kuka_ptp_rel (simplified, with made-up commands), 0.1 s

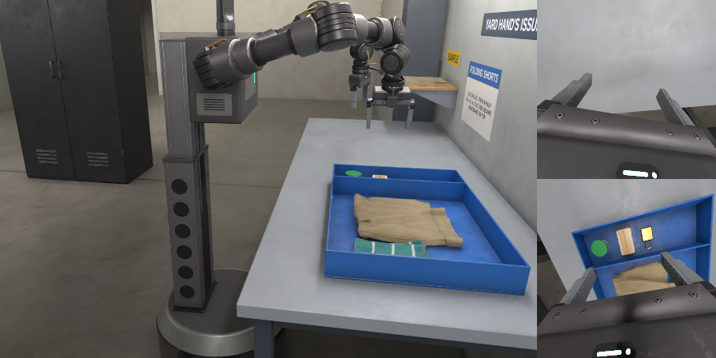R joints 110 21 -108 82 -70 25 -114, 600 -146 1059, 1 22 -98, 100 -4 1, 110. L joints 122 33 -124 101 -73 18 -53, 541 309 1053, 4 8 -100, -44 -89 -9, 110. Torso joints 751. Base. Camera 399 -1531 1359, -12 93 -34, 99 13 0

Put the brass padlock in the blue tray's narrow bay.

R: PTP_REL {A1 0.03, A2 -0.01, A3 -0.01, A4 -0.07, A5 -0.06, A6 0.07, A7 -0.07}
L: PTP_REL {A1 -0.05, A2 -0.02, A3 -0.04, A4 -0.14, A5 0.02, A6 0.02, A7 -0.11}
